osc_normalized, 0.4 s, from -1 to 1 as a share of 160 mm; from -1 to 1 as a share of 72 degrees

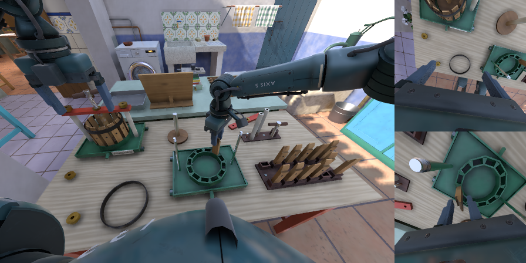R 471 -22 140, 0 -1 -100, -86 50 -1, 31. L 369 337 319, -2 1 -100, 26 -96 -1, 110. Base. Head 7 43. Camera 112 10 509, 73 9 -68, 12 -99 0

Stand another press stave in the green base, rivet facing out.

[-0.001, -0.018, 0.358, -0.001, 0.000, 0.042, 0.44, 0.000, 0.000, 0.000, 0.000, 0.000, 0.000, -1.00, 0.000, 0.000, 0.000, 0.000, 0.000]
